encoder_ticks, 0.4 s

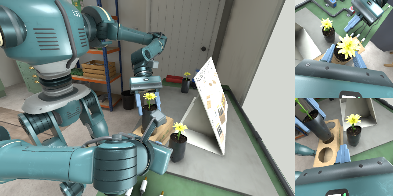R joints 43 18 -33 70 -94 81 -71, 534 -42 110, -5 81 -58, 100 7 1, 0. L joints 75 44 -92 122 -137 51 46, 457 41 157, 50 -49 -72, -71 -71 -1, 53. Torso joints 467. Base. Camera 650 -305 415, -45 76 -46, 85 52 3
2534,2252,1676,2840,976,2971,1239,0,2899,2553,996,3441,486,2623,2572,53,467,0,0,2048

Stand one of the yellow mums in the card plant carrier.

2534,2252,1676,2841,976,2971,1239,0,2886,2541,994,3424,472,2616,2573,51,467,0,0,2048
